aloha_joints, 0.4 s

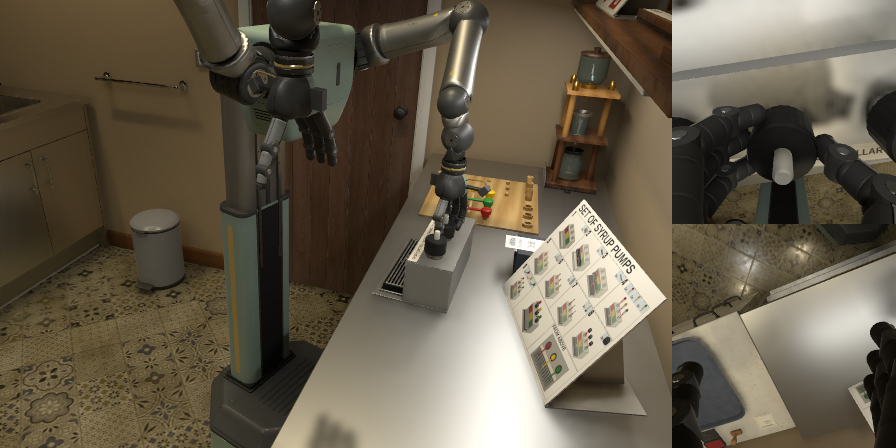R joints -10 140 6 95 -76 48 18, 450 -501 1319, 0 0 -100, 0 100 0, 126, tips 0 -75 145, 23 74 147, 0 74 147, -23 74 147. L joints 113 8 -129 100 -52 16 -90, 505 38 1020, 0 0 -100, 0 -100 0, 47, tips 0 32 145, 23 -23 145, 0 -33 147, -23 -26 146. Torso joints 858. Base. Camera 974 -1140 1626, -51 74 -44, 81 58 3
[1.965, 0.142, -2.244, 1.749, -0.907, 0.277, -1.576, 0.37, 0.000, 0.032, 0.145, 0.023, -0.023, 0.145, 0.000, -0.033, 0.147, -0.023, -0.026, 0.146, -0.166, 2.436, 0.097, 1.652, -1.323, 0.833, 0.313, 1.00, 0.000, -0.075, 0.145, 0.023, 0.074, 0.147, 0.000, 0.074, 0.147, -0.023, 0.074, 0.147, 0.858, 0.000, 0.000, 0.000]

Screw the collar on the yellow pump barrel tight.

[1.990, 0.126, -2.278, 1.763, -0.864, 0.293, -2.398, 0.25, 0.000, 0.019, 0.142, 0.023, -0.023, 0.145, 0.000, -0.023, 0.145, -0.023, -0.024, 0.145, -0.164, 2.436, 0.098, 1.653, -1.325, 0.833, 0.314, 1.00, 0.000, -0.075, 0.145, 0.023, 0.074, 0.147, 0.000, 0.074, 0.147, -0.023, 0.074, 0.147, 0.857, 0.000, 0.000, 0.000]
